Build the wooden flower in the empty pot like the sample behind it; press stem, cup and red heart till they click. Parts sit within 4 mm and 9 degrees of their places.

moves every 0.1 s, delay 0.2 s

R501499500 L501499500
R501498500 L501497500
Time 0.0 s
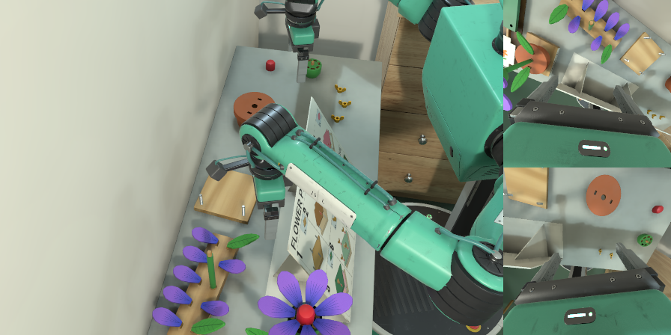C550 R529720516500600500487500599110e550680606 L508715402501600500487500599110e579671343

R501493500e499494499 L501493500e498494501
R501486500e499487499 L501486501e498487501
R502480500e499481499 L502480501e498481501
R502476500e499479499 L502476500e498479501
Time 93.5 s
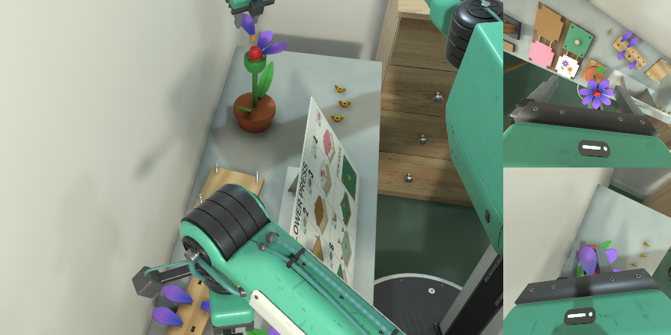C550 R497710546487594532591499541035e590660565 L495673329501600500488500599110e565630269

R501497497
hold
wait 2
R501502502499500500500
R501506504498500500500
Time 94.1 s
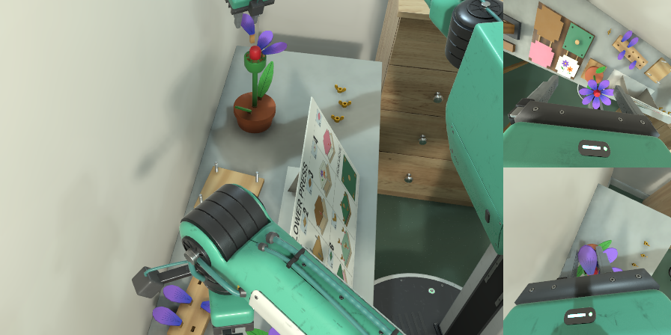C550 R496710546487594532591499541035e590660565 L494673329501600500488500599110e565630269

R501515504
R502521501
R501520499
R501515499
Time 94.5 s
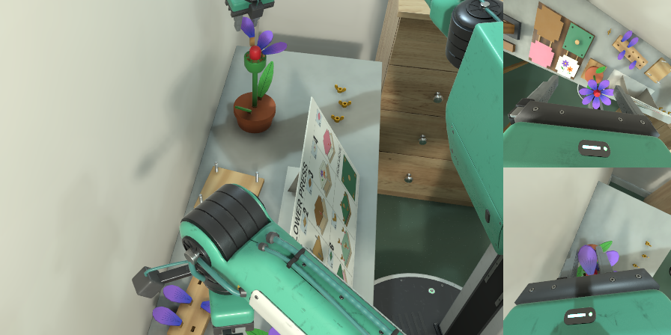C550 R496714547487594530591499541035e591660565 L495673329501600500488500599110e565630269

R501512499
R502511499
R502506499
R501501499
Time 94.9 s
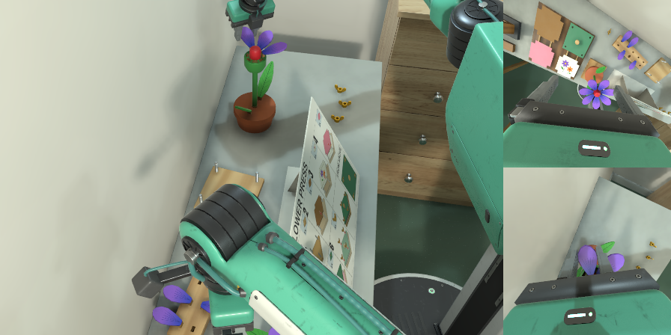C550 R496721547487594530591499541035e590661565 L494673329501600500488500599110e565630269

hold
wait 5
Re497498500
hold
R501500499
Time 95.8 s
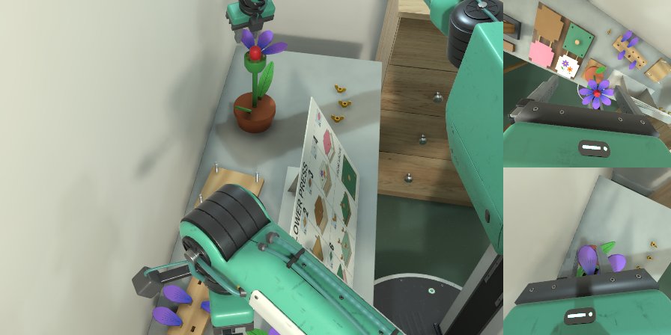C550 R496723547487594530591499541035e590661565 L494673329501600500488500599110e565630269

Re497501500
Re497501500
Re497501500
Re497501500
Re497501500
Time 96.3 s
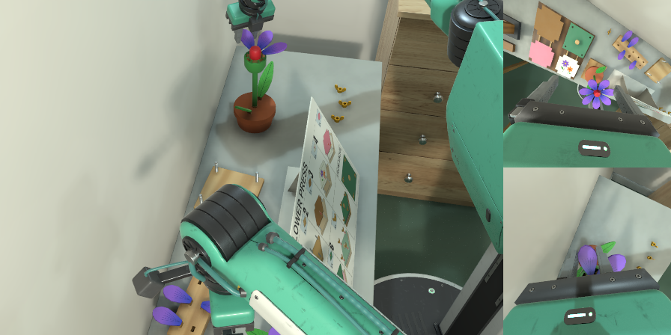C550 R496723547487594530591500541035e590660565 L495673329501600500488500599110e565630269

Re497501500
Re497500500
Re497500500
R501500498e497500500
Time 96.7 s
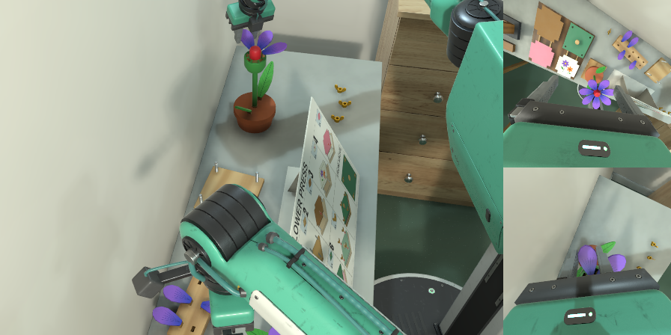C550 R496723547487594530591500541035e590660565 L495673329501600500488500599110e565630269

Re497501500
Re497501500
Re498501500
Re498500500
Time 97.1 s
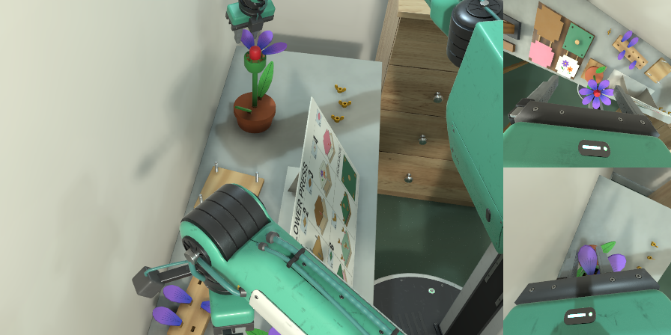C550 R496723547487594530591500541035e590660565 L495673329501600500488500599110e565630269

Re498500500
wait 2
R502500499500500500510
R502500499500500500508
hold
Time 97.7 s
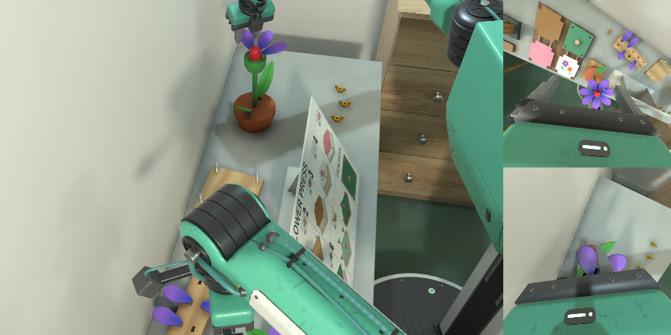C550 R496723547487594530591500541035e590660565 L495673329501600500488500599110e565630269

R501492499
R501483499
R499478490500499500500
R496479478500497500500
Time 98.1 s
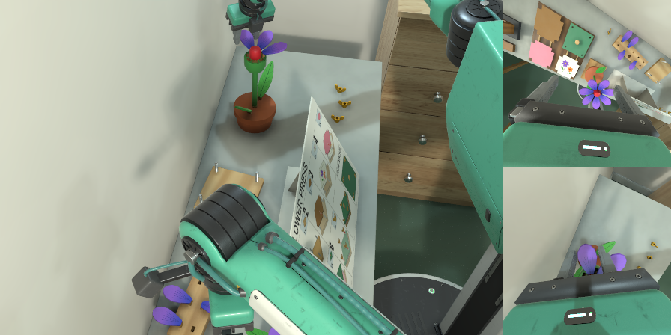C550 R496722547487594530591499541043e590660565 L494673329501600500488500599110e565630269

R491484460500495500500
R488490445501492500500
R487496434501491500500
R486501431501490501500
